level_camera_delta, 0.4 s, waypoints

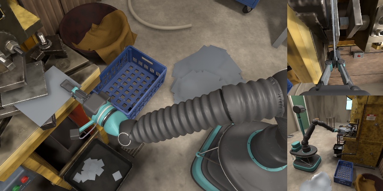R -196 586 332, -80 -4 59, 4 -100 -1, 1. Camera 1332, 4 89 46, 100 -4 0

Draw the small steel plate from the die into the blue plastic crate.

R503501492500506500499
